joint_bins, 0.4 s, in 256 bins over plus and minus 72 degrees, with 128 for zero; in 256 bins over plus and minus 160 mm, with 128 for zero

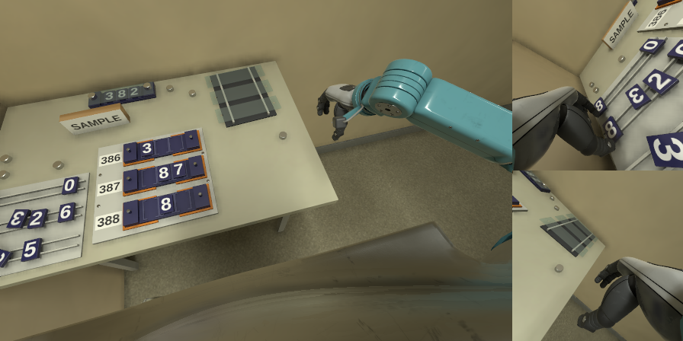R joints 27 59 -33 126 33 -73 49, 456 -289 98, 0 0 -100, 100 0 0, 66, tips 15 6 125, 21 87 125, 4 87 125. L joints 40 91 -68 97 51 -21 33, 422 563 51, 1 17 -98, -100 0 -1, 33, tips 15 -13 125, 15 -79 125, 6 -43 74. Torso joints 299. Base. Camera 134 -16 556, 46 -12 -88, -25 -97 0

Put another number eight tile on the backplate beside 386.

128 128 128 128 128 128 128 176 128 128 128 128 128 128 128 128 128 126 125 127 125 121 130 135 89 128 128 128 128 128 128 128 128 128 128 128 128 128
